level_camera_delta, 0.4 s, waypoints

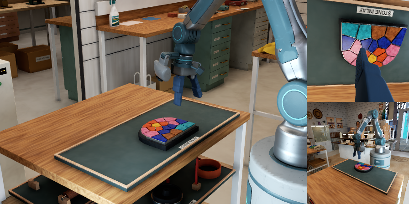R 88 508 1340, -10 99 -8, -76 -12 -64, 90. Base. Camera 1516, 0 35 93, 100 1 0

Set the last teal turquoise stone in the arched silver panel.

R487474512501500497500
